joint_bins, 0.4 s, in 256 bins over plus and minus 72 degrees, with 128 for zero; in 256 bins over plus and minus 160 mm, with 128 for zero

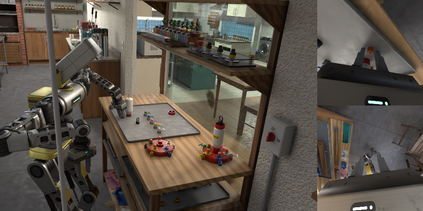R joints 102 93 -98 130 -88 94 -113, 297 -362 102, 0 0 -100, -50 -87 0, 37. L joints 75 116 -98 136 -120 69 -93, 232 471 23, 16 26 -95, -85 52 0, 30. Torso joints 419. Base. Camera 736 -1314 796, -12 93 -35, 99 15 5

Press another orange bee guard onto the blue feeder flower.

128 128 128 128 128 128 128 85 129 127 130 129 130 131 128 18 128 128 128 128
